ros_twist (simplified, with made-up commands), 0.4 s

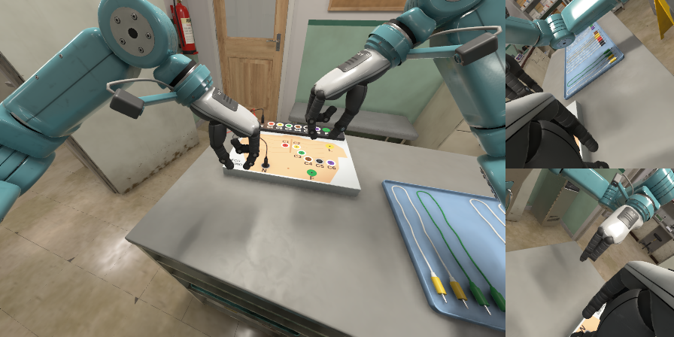R 494 -141 212, -2 0 -100, 0 100 0, 10, tips 15 29 124, 15 65 125, 7 43 74. L 448 28 172, 0 0 -100, 1 100 0, 7, tips 15 -31 124, 15 -63 126, 6 -43 74. Base. Head 0 43. Camera 203 0 389, 73 0 -68, 0 -100 0

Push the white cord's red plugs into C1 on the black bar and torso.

right_twist: {linear: {x: 0.000, y: 0.000, z: 0.000}, angular: {x: 0.00, y: 0.00, z: 0.00}}
right_gripper: {position: 0.011}
right_thumb: {thumb_x: 0.000, thumb_y: 0.000, thumb_z: 0.000}
right_index: {index_x: 0.000, index_y: 0.000, index_z: 0.000}
right_middle: {middle_x: 0.000, middle_y: 0.000, middle_z: 0.000}
left_twist: {linear: {x: 0.000, y: 0.000, z: 0.000}, angular: {x: 0.00, y: 0.00, z: 0.00}}
left_gripper: {position: 0.007}
left_thumb: {thumb_x: 0.000, thumb_y: 0.000, thumb_z: 0.000}
left_index: {index_x: 0.000, index_y: 0.000, index_z: 0.000}
left_middle: {middle_x: 0.000, middle_y: 0.000, middle_z: 0.000}
cmd_vel: {linear: {x: -0.117, y: -0.282}, angular: {z: -0.127}}
head: {pan: 0.00, tilt: 0.00}
